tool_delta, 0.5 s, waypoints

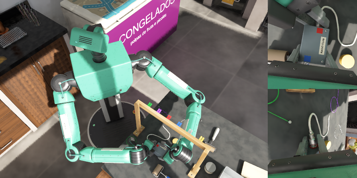R 49 1216 487, 47 68 56, 44 -73 53, 27. L 104 1221 432, -39 86 32, 64 0 76, 60. Base. Camera 2047, -5 80 60, 100 6 0

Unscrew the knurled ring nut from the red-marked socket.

R500501501527499500473 L499500500501499500490 B500500500
